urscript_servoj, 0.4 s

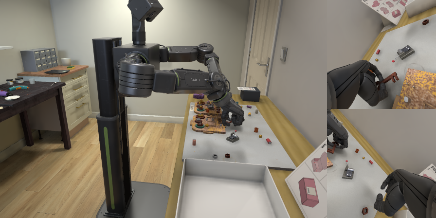R joints 112 75 -120 124 62 -52 50, 483 -276 948, 0 1 -100, 98 17 0, 5, tips 14 26 90, 15 52 91, 6 36 62, -9 34 56, -19 34 49. L joints 94 18 -115 100 52 -47 71, 521 -38 867, 0 0 -100, -85 52 0, 0, tips 15 -31 90, 17 -46 91, 5 -38 52, -8 -34 48, -18 -36 43. Torso joints 692. Base. Camera 348 -1101 1314, -15 93 -35, 99 16 0
servoj([1.9505, 1.3046, -2.0872, 2.1717, 1.0767, -0.9108, 0.8790]) # right
rq_move(238) # right
set_thumb([0.014, 0.026, 0.090]) # right
set_index([0.015, 0.052, 0.091]) # right
set_middle([0.006, 0.036, 0.062]) # right
set_ring([-0.009, 0.034, 0.056]) # right
set_little([-0.019, 0.034, 0.049]) # right
servoj([1.6450, 0.3216, -2.0023, 1.7411, 0.9034, -0.8208, 1.2339]) # left
rq_move(255) # left
set_thumb([0.015, -0.031, 0.090]) # left
set_index([0.017, -0.046, 0.091]) # left
set_middle([0.005, -0.038, 0.052]) # left
set_ring([-0.008, -0.034, 0.048]) # left
set_little([-0.018, -0.036, 0.043]) # left
set_torso([0.692])
set_base([0.000, 0.000, 0.0000])

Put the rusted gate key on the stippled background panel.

servoj([1.9499, 1.3043, -2.0874, 2.1716, 1.0754, -0.9103, 0.8799]) # right
rq_move(239) # right
set_middle([0.005, 0.037, 0.062]) # right
set_ring([-0.009, 0.034, 0.055]) # right
set_little([-0.018, 0.033, 0.048]) # right
servoj([1.5938, 0.2544, -1.9426, 1.8770, 0.7830, -1.1917, 1.6729]) # left
set_thumb([0.017, -0.042, 0.084]) # left
set_index([0.018, -0.036, 0.085]) # left
set_ring([-0.008, -0.035, 0.047]) # left
